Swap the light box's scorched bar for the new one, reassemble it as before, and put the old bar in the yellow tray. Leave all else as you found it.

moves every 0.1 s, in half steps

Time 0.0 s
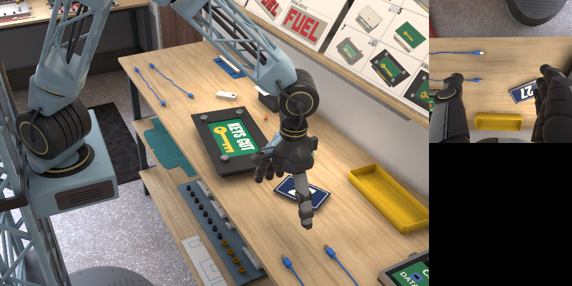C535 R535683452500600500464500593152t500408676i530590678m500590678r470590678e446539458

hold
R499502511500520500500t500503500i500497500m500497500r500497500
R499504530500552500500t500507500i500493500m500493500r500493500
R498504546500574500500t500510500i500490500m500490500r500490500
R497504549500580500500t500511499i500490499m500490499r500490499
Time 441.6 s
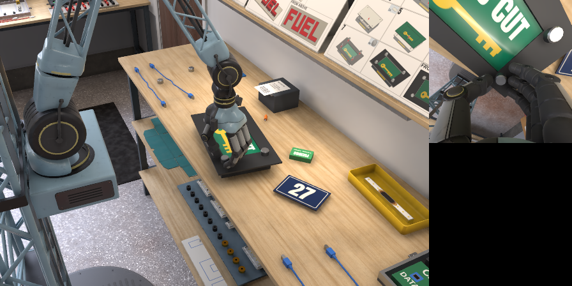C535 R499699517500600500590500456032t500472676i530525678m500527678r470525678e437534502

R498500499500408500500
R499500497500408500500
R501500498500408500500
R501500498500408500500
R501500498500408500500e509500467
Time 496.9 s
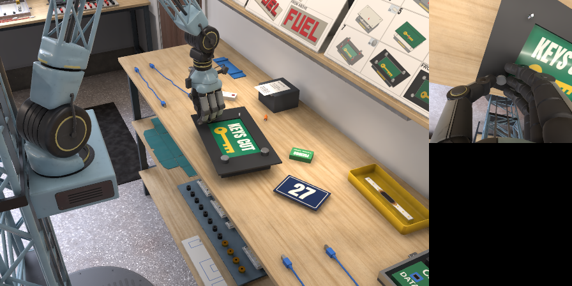C535 R484699575500600500558500419020t500479675i530517677m500523678r470518677e429538529

R502502501500596500500t500506498i500498500r500498500
R500502500499594502500t500506498m500492498
R500502500497588501500t500507498r500498500
R500504500498556499500i500498499m500491497r500498499
R500504500t500507498
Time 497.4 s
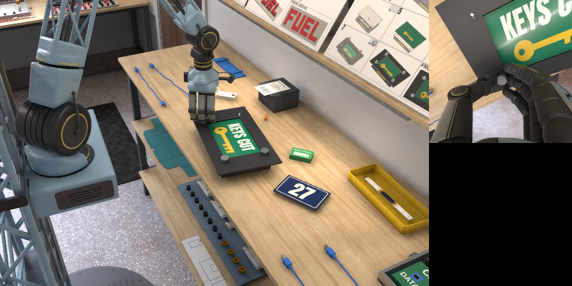C535 R484699575500600500484500401019t500481675i530515677m500524679r470516677e424539535

R500502500500502500500t500506498m500490497
R500504500t500505499m500491498
Rt500503499m500493498
Rt500501499m500498499
Rt500499500i500501500m500500499
Rm500501500r500501500
Rt500499500i500502500r500502500
Rt500498500i500502500m500501500
Rt500496500i500504500m500502500r500504500
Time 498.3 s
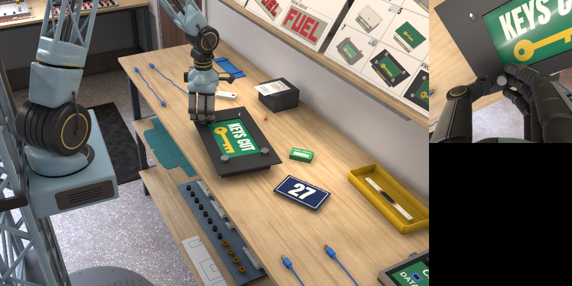C535 R484699575500600500483500402024t500479675i530516676m500526679r470517676e424539535

Rt500491501i500509501m500506500r500508501
Rt500489501i500510502r500510502
Rt500493500i500509501m500503499
Rt500496501m500499500r500505501
Rt500499500i500503500m500497499
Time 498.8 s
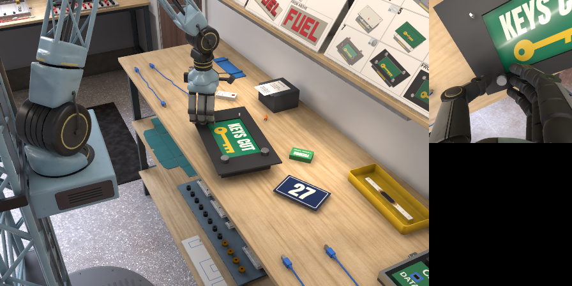C535 R484699575500600500483500401037t500470676i530527678m500530678r470527678e424539535

R500496500i500502500m500498500r500502500
R500476500500494500500
R499456502500486500500
R497458512500476500500
R496474531500464500500
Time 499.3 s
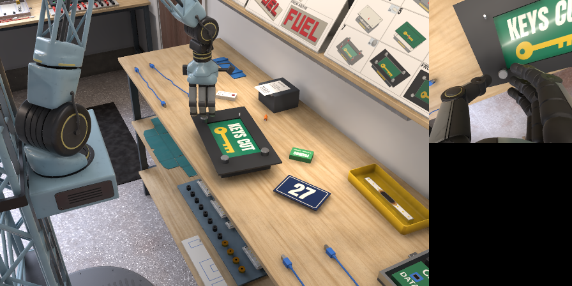C535 R484692576500600500493500400036t500470676i530528678m500529678r470528678e421537531

R494488564500448500500
R490496591500432500500
R486500609500422500500
R487502616500416500500
R486500617502412501500
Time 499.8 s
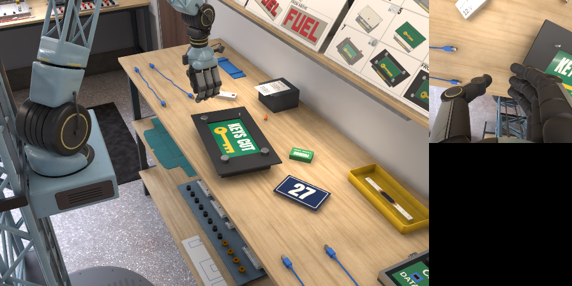C535 R481691600500600499555499417036t500470676i530528678m500529678r470528678e424541539

R486500617502412501500
R486500617502414501500
R484500618502414501500
R485500617503412499500e538542540
R486500617503412499500
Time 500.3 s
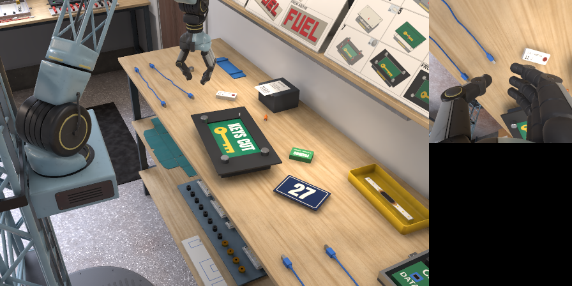C535 R476691636500600499600500494036t500470676i530528678m500529678r470528678e433552552

R489500617502414501500
R486500617502414501500
R486500617504414502500
R486500617504414502500
R486502617503412499500
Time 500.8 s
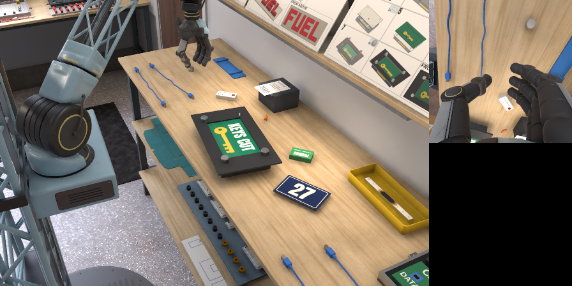C535 R472691665499600499578501563036t500470676i530528678m500529678r470528678e442569567

R485502617503414499500
R486502609503418499500
R490504601503424499500
R489522588503428499500
R493544572503432499500
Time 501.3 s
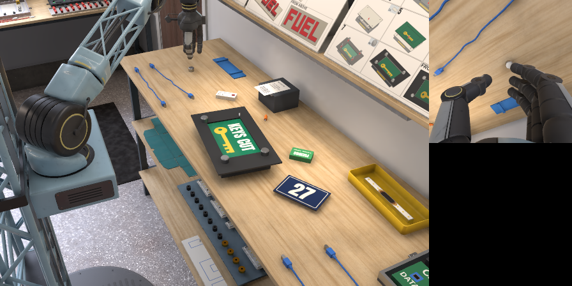C535 R468693694500600499513501599036t500470676i530528678m500529678r470528678e444595584

R494558546503440499500
R497560521503450499500
R500542504503468499500
hold
hold
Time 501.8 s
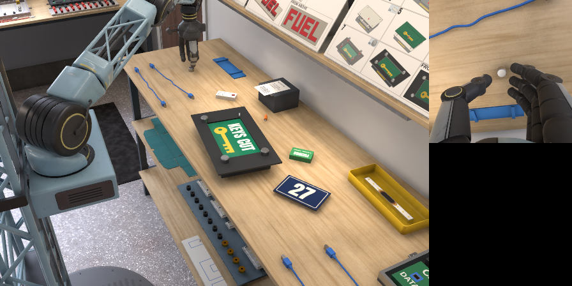C535 R468705700500600500475500597036t500470676i530528678m500529678r470528678e445607590

R498498499
Rm500499500r500499500
R498514499t500501500
R496534498t500499500
R496544498t500501500
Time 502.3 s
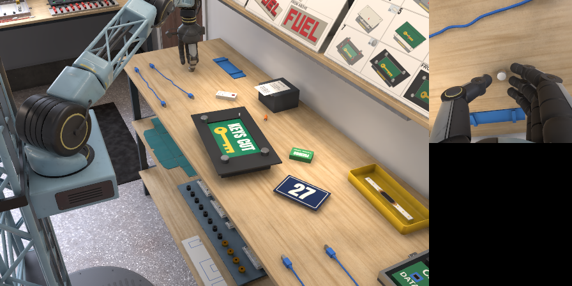C535 R467708700500600500476500597035t500470676i530528678m500528678r470528678e445608590

R498538499t500500501r500501500
R500520500t500501500i500499500r500501500
Rr500500501
Rr500499500
R501500498t500502500i500499500m500498500r500497500
Rt500505500i500495500m500495500r500494499
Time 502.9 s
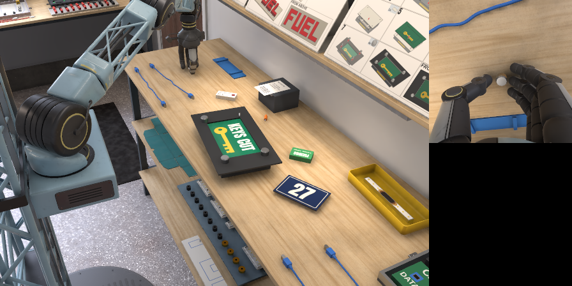C535 R467713700500600500476500597034t500471676i530527678m500527678r470527678e446610591

Ri500496500
Rt500505500i500496500m500495500r500495500
R500500500t500505500i500496500m500495500r500495500
Rt500505500i500496500m500495500
Rt500499500i500496501m500500499
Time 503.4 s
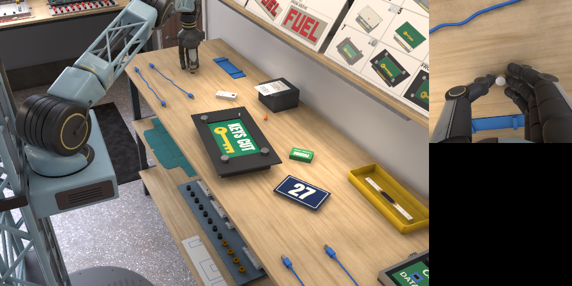C535 R467713700500600500476500597023t500476676i530521678m500522679r470520678e446610591

Rt500502499i500501500m500498499r500500499
Rt500505498i500500499m500497498r500499499
Rt500507498i500500499m500495499r500498499
hold
Ri500499500
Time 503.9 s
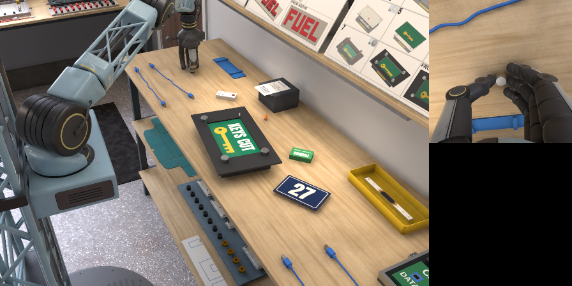C535 R467714700500600500476500597022t500478675i530520677m500523678r470518677e446611591

Rm500494499
Rm500493498r500499500
Ri500499500
R500494500500498500500
R501478498500492500500
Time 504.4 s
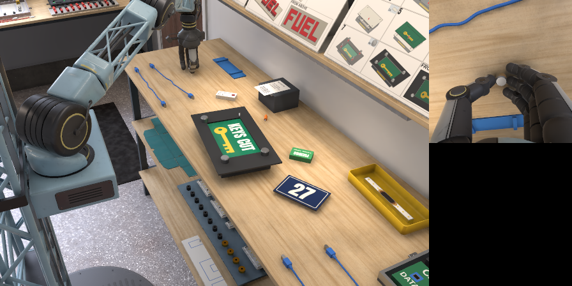C535 R467713700500600500475500597022t500478675i530519677m500523678r470517677e446610591

R501452498500484500500
R501420498500472500500
R502404490500466500500
R510420469500466500500
R522446444500466500500
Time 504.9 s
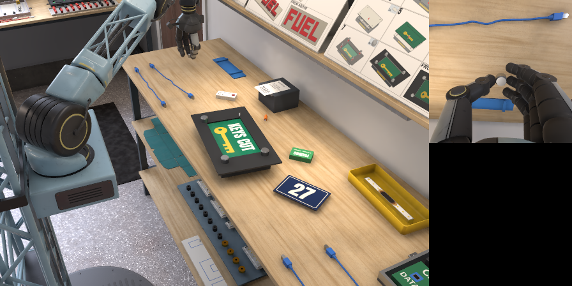C535 R468694697500600500452500588022t500478675i530519677m500523678r470517677e447599585

R533474416499464502500
R541490395499460502500e556426416
R544498384500456500500e559430408
R546498380498456499500
R546498380497456501500
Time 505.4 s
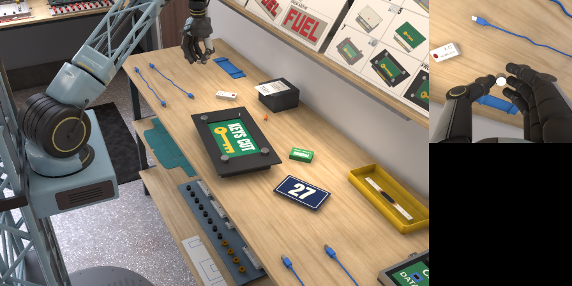C535 R479691669501600501422500563022t500478675i530519677m500523678r470517677e460579563

R545500382499456502500
R546502380499454502500
R546500380497454501500
R548500381497456501500
R547500383499456502500
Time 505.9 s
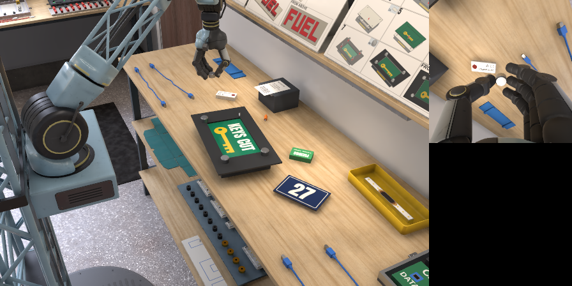C535 R492691637500600500403500524022t500478675i530519677m500523678r470517677e470566538

R546500380500456500500
R546500380498456499500
R545498382497456501500e524482403
R547500383499456502500
R547500383499456502500
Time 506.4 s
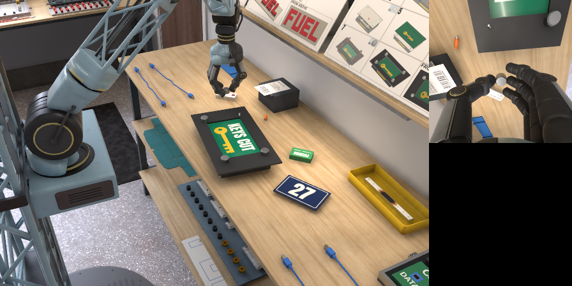C535 R505691605500600500402500482022t500478675i530519677m500523678r470517677e476560511

R543500392500458500500
R534502414498466499500
R525502439497478501500
R511500472497490501500
hold
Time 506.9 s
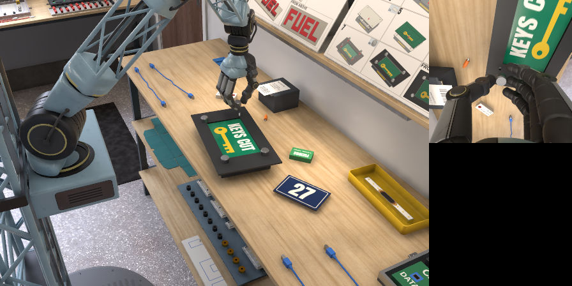C535 R513692585500600500410500457022t500478675i530519677m500523678r470517677e478558495

R500500500500500500500
hold
hold
R505514494
R510530487
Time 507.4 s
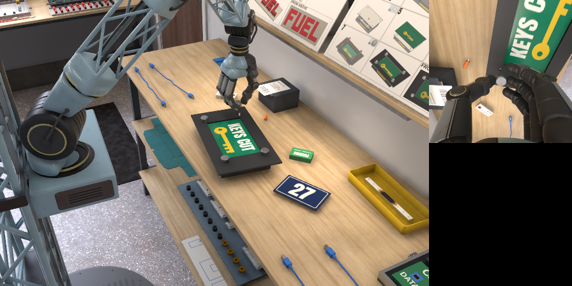C535 R513692585500600500410500457022t500478675i530519677m500523678r470517677e478559495

R510532489
R504522497
R502510501
R503504499
R500502500
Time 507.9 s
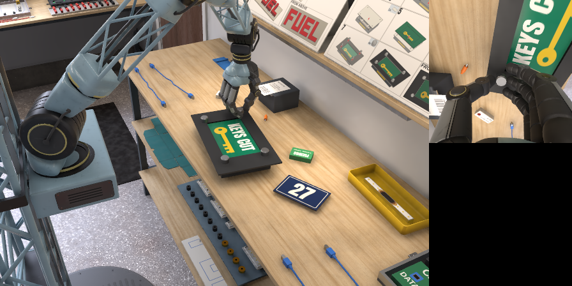C535 R515698583500600500410500457021t500478675i530519677m500523678r470517677e481561495

hold
R498502499
R497500496
R499500497
R501500498
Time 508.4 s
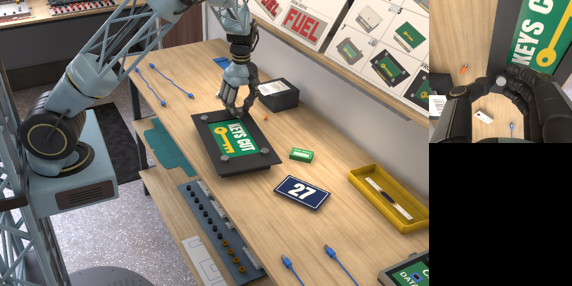C535 R515698583500600500410500457021t500478675i530519677m500523678r470517677e481561495

R503502499
R502500501
R501502503
R499502502m500492498
R498504499
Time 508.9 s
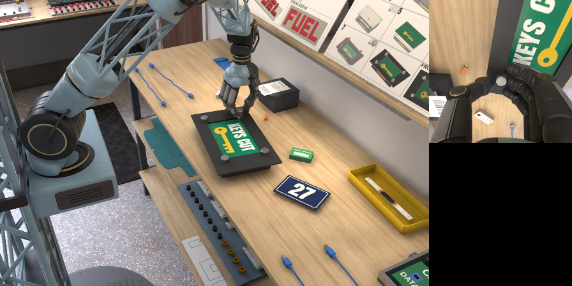C535 R515699583500600500410500457021t500478675i530519677m500523678r470517677e481561496

R498504499
R500504500
hold
Rt500503499
Rt500504499
R500500500500506500500t500506499i500499500m500491497r500499500
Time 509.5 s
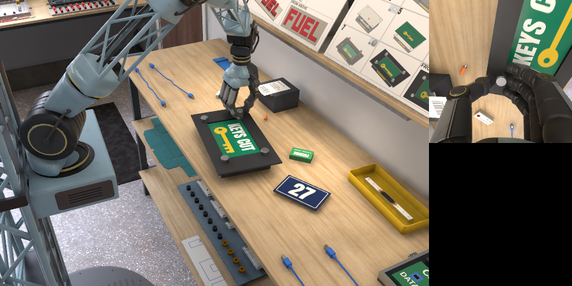C535 R515699583500600500410500457021t500478675i530519677m500523678r470517677e481561496

R500498500500540500500t500509497i500497499m500489496r500497499
R500496500500576500500t500510497
R500496500500594500500i500497499m500488496r500497499
R501498498500596500500
R498496499500596500500r500498500
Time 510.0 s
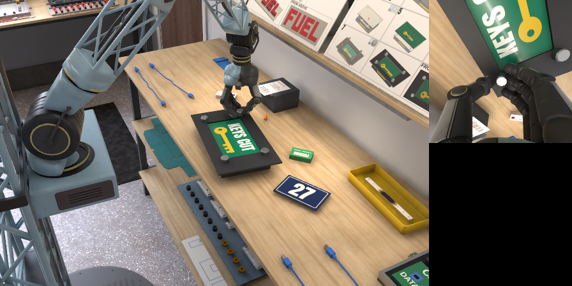C535 R515699583500600500405500530020t500480675i530516676m500523679r470513676e474556503

R498496499500596500500m500487496
R500498500499596502500
R500498500499596502500
R499498502500596500500t500507498m500489497r500501500
R497498501498594499500t500506498i500501500m500490497
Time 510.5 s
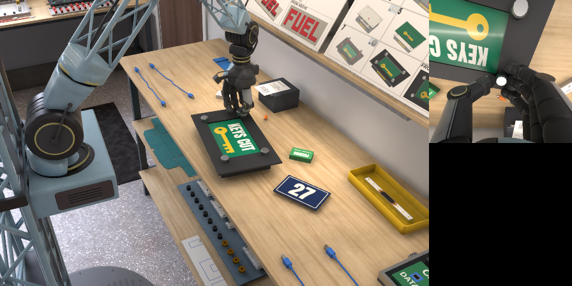C535 R514699582500600500465500594021t500479676i530515676m500523679r470512676e466552512

R499498502498594499500t500506498i500501501m500489497r500502501
R499498502500596500500t500505498m500490497
R499498502500596500500
R500498500500596500500i500501500
R499498502500596500500r500501500
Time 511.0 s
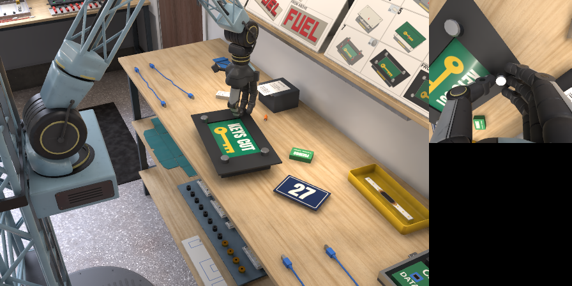C535 R514699583500600500553500585021t500478676i530517677m500522679r470514677e458549521

R500500500500596500500
R499500502500594500500
R499498502500594500500t500507498
R499500502500596500500t500508498i500499500m500490497r500499500
R499500502500596500500
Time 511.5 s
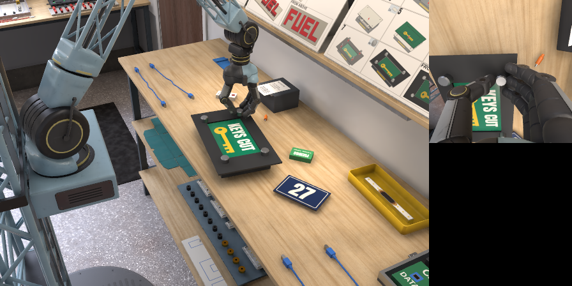C535 R514699583500600500599500510021t500478676i530517677m500522679r470514677e451548529

R502498501498596499500
R502500501498596499500t500506498m500491497
R501500503500596500500t500505498i500501500r500501500
R502500501500594500500t500504498m500492497e481504526
R502500501500594500500t500503499i500502501m500493498r500502501
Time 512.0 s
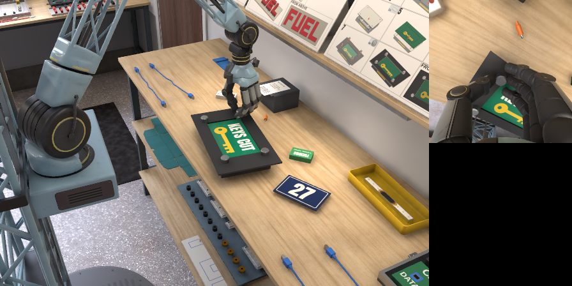C535 R514699583500600500576500435021t500478676i530517677m500522679r470514677e445549538

R502500501500596500500m500492498
R502500501500596500500t500506498i500499500m500491497r500500499
R502500501498596499500t500507498r500499499
R500500500497596501500t500506498i500499499
R500500500500586500500t500504499m500493498
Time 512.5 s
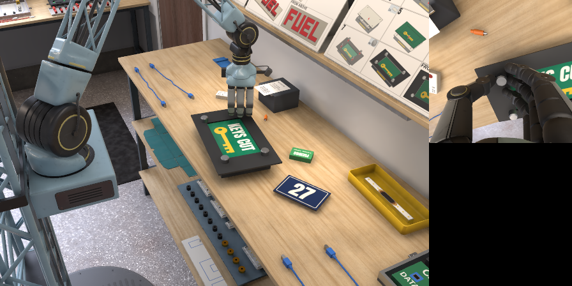C535 R515699583500600500486500401021t500479676i530517677m500523679r470515677e438551547

R500500500500546500500t500501499i500501500m500498499
R500500500500506500500t500499500m500499500r500501500
R500500500500480500500t500498500i500502501m500500499
R500500500500462500500i500502501m500500499r500502501
R500500500500436500500t500498500i500503500m500500499r500502500
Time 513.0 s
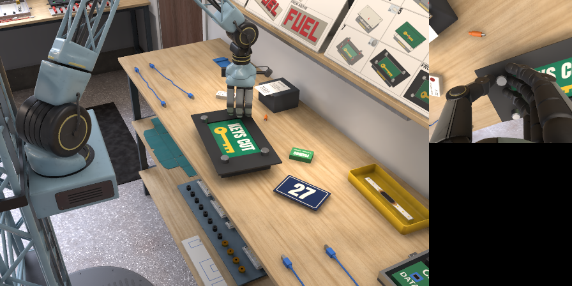C535 R515699584500600500495500400025t500477676i530519678m500525679r470516677e438551547

R500500500500412500500t500496500i500504500m500503500r500504500
R498498499500404500500t500495500i500506500m500504500r500508500
R498498499500404500500m500503500r500508501
R497500501500404500500i500504501m500500499r500507501
R498500499500404500500m500498500
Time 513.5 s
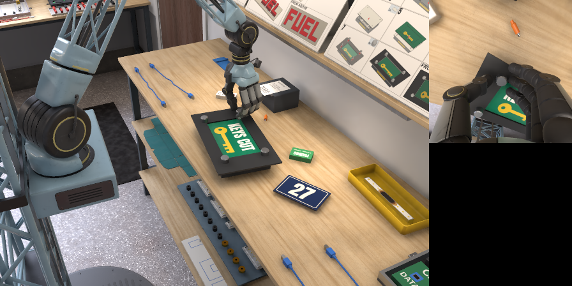C535 R514699584500600499569500428032t500472676i530525678m500528678r470524677e444549539

R497498496502404501500m500498500
R499498497502404501500
R499500497500404500500
R498500499500404500500
R499500497502404501500
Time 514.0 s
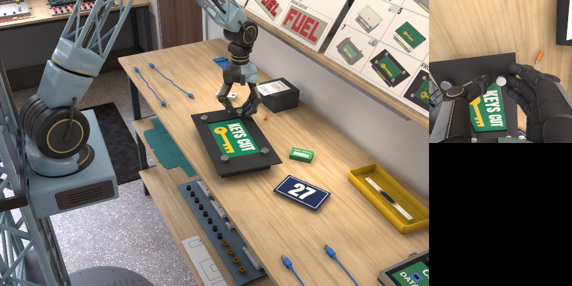C535 R514699583500600499598500520031t500472676i530526678m500526678r470526678e450548531

R502500496502404501500
R501500498500404500500
R500500500500406500500
R501500498500406500500
R502500496500404500500
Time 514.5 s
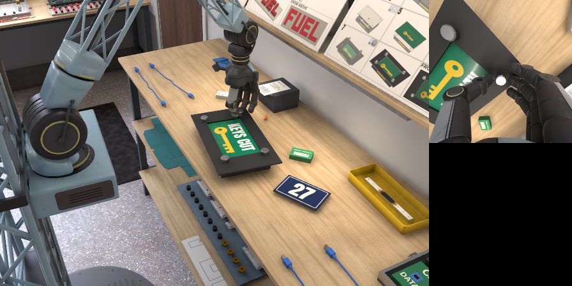C535 R514699583500600500545500590031t500472676i530526678m500526678r470526678e457549522

R501498498500404500500
R501498498500404500500
R503500499500404500500e534512461
R503500499502404501500
R503500499502404501500
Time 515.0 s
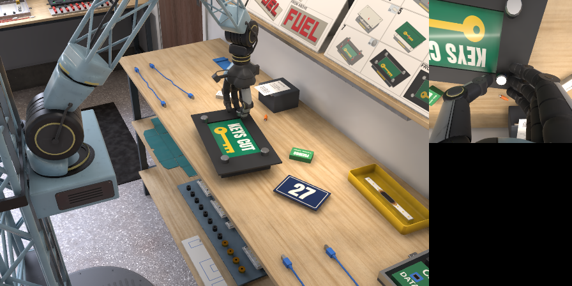C535 R515699583500600500456500590031t500472676i530526678m500526678r470526678e466552512

R500500500500404500500
R499500502500404500500
R502500501500404500500
R503500499500406500500
R502500501500406500500t500501500i500499500m500499500
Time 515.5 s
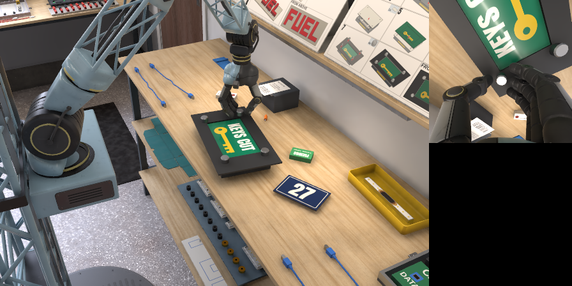C535 R515699583500600500402500520031t500472676i530526678m500526678r470526678e474556503

R501500503500404500500t500504500i500495500m500495500r500497501
R499500502500404500500t500505500i500494500r500496501
R500500500500420500500t500505500i500494500m500494500r500496500
R500500500502456501500t500502500i500499500m500498500r500498500
Rt500502499i500499499m500497499r500499499
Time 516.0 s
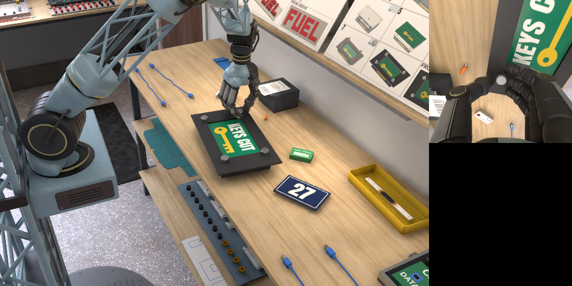C535 R515699583500600500410500456024t500477676i530520678m500524679r470522678e481561496

R501500498500500500500t500506498i500498499m500495498r500497499
Rt500510496i500495498m500492497r500495498
R501500498500516500500t500510496r500495498
R501502498500554500500t500510496i500495498m500490497r500495498
R500502500500584500500t500509497r500497499
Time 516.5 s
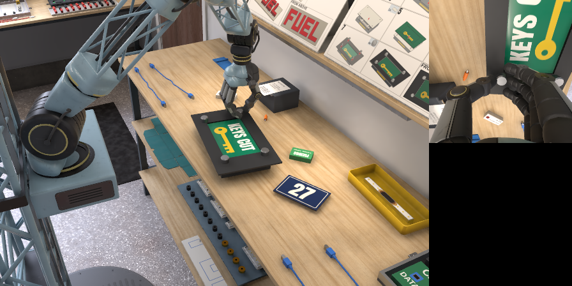C535 R515699583500600500404500473020t500481674i530515676m500524679r470517676e479560497

R498500499500594500500i500498500r500498500
R498500499500596500500t500507498m500489497
R498500499500596500500
R498502499499596502500t500508498i500499500m500488497r500499500
R498502499499596502500
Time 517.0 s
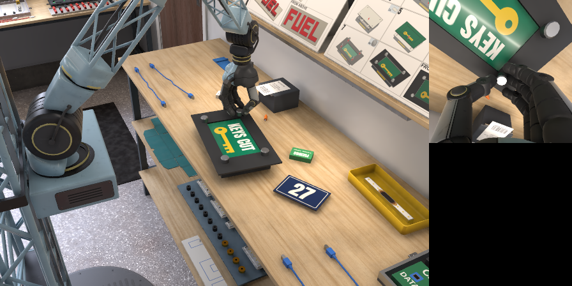C535 R515699582499600500425499566020t500481675i530513676m500524679r470515676e470554507

R497500501498596499500
R497502501498596499500
R499502502500596500500
R499502502500596500500t500506498m500490497r500500501
R499502502500594500500i500501500m500491497
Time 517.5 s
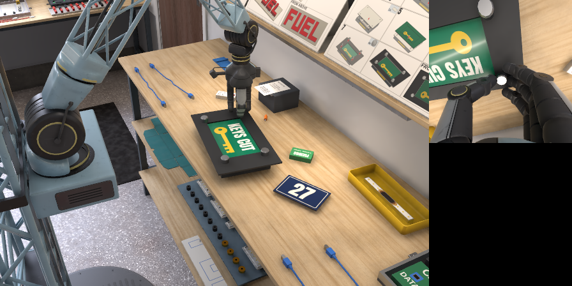C535 R514699582500600500498500600020t500481675i530513676m500523679r470515676e462550516

R499502502500594500500t500505499i500501501r500501501
R499502502500596500500t500504499
R499502502500596500500i500501501r500502500
R501504503500596500500t500503499i500501500m500493498
R501504503500596500500
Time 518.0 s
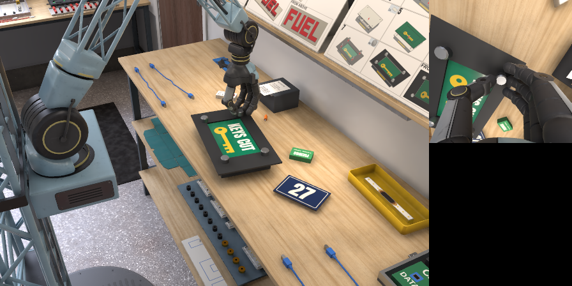C535 R514699583500600500577500563020t500479675i530514677m500523679r470516677e455549525

R501502503500596500500i500501500
R501502503500596500500t500505498m500493498
R501504503500594500500t500507498i500499500m500492498r500499500
R501504503500594500500
R501502503500596500500t500508498m500491498
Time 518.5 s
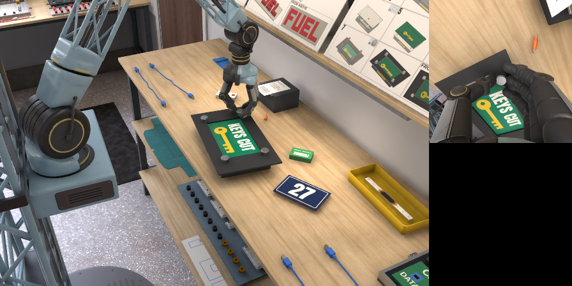C535 R514699583499600500595501469020t500480675i530514677m500523679r470516677e448548533

R501504503498596499500t500507498e480504528
R502504501498596499500t500506498m500492498
R502504501500596500500t500504498i500501500r500501500
R502504501500594500500t500502499m500493497
R503504499500594500500t500501500i500502501m500493498r500502501
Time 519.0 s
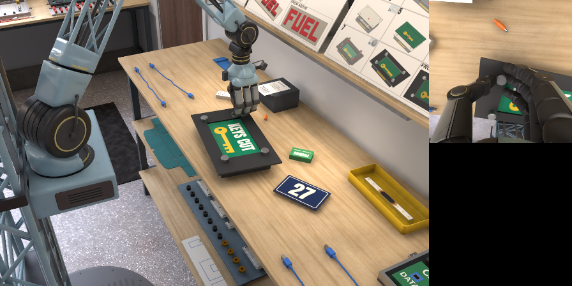C535 R514699584500600500543500409020t500480675i530514677m500523679r470516677e442549541

R503504499499596502500t500502500m500492498
R502504501499596502500t500505499i500499500m500491498r500499500
R502504501498576499500t500503499m500495499
R500504500498534499500t500500499i500499500m500499500r500499500
R500504500500496500500t500499500i500501500m500500499r500501500
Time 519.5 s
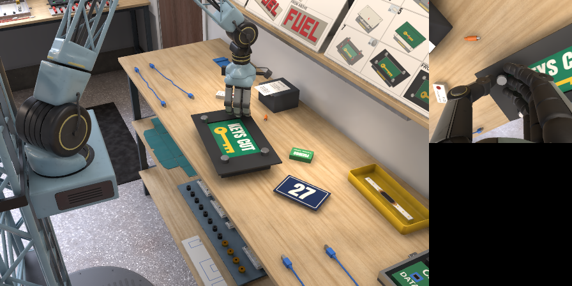C535 R515699584500600500474500403022t500480675i530514677m500524679r470516677e437551548

R500504500500474500500t500498500i500502500m500500499r500502500
R500502500500452500500i500502500m500500499r500502500
R498502499500426500500t500498500i500502500m500501500r500502500
R499500497500410500500t500495500i500505500m500504500r500505500
R498498499500404500500t500494500i500509500r500507500
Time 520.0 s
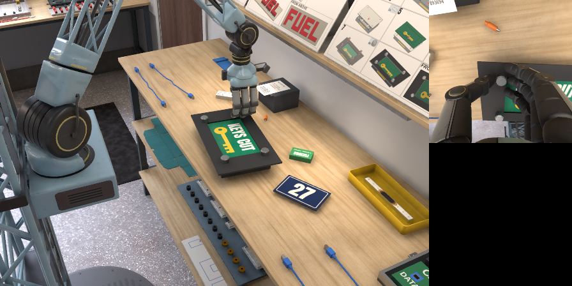C535 R515699583500600500535500406028t500476675i530518677m500527679r470520677e441550543

R497498501500404500500t500494500m500502499
R498500499500404500500t500497501i500506501m500498500r500504501
R499500497500404500500m500497500
R499500497500404500500m500498500
R499500497502404501500
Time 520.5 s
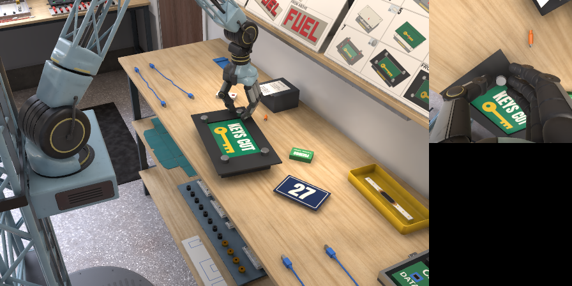C535 R514699583500600499593500462032t500472676i530526678m500527679r470526678e447549535

R498500499502404501500
R501498498500404500500
R501498498500404500500
R501500498500406500500
R499500497500406500500
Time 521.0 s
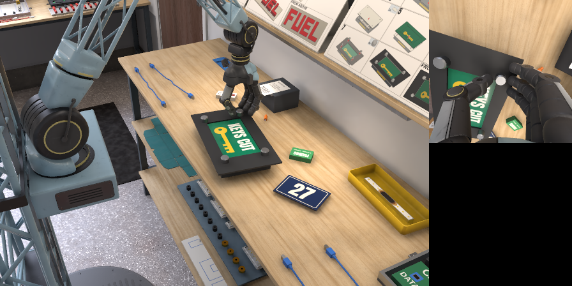C535 R514699583500600499587500550031t500472676i530526678m500526678r470526678e454549526

R499500497502404501500
R501500498502404501500
R504500497500404500500
R503500499500404500500
R500500500500404500500
